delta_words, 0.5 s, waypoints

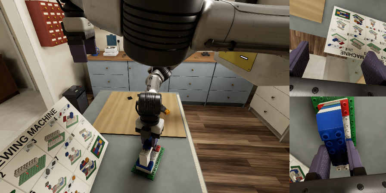R 17 428 392, 0 100 0, 92 0 -39, 31. L -191 107 461, 0 100 0, 3 0 -100, 94. Base. Camera 549, 0 50 87, 100 0 0

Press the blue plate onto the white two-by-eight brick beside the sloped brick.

R down 2 away 1 close 31 L right 0 B500500500
